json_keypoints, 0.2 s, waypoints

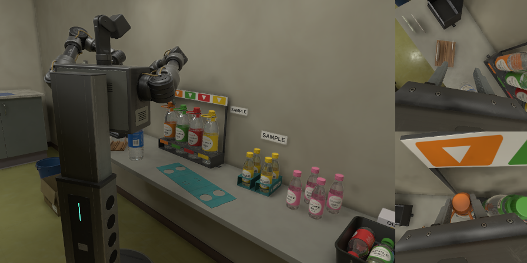R 716 -47 334, 60 -14 -79, -23 -97 0, 42. L 548 210 365, 46 12 -88, 26 -97 0, 60. Base. Camera -960 -703 629, 93 25 -27, 27 -96 4
{"right": {"points": [643.6, -30.4, 428.4, 722.9, -17.1, 334.1, 708.9, -77.3, 334.1]}, "left": {"points": [491.9, 195.3, 470.1, 558.1, 171.5, 364.9, 537.1, 249.0, 364.8]}, "base": [0.0, 0.0, 0.000]}

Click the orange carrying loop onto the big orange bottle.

{"right": {"points": [645.3, -31.8, 407.8, 722.7, -17.0, 312.1, 709.3, -77.3, 311.9]}, "left": {"points": [494.3, 195.3, 469.2, 560.4, 171.8, 363.9, 538.7, 249.2, 363.6]}}
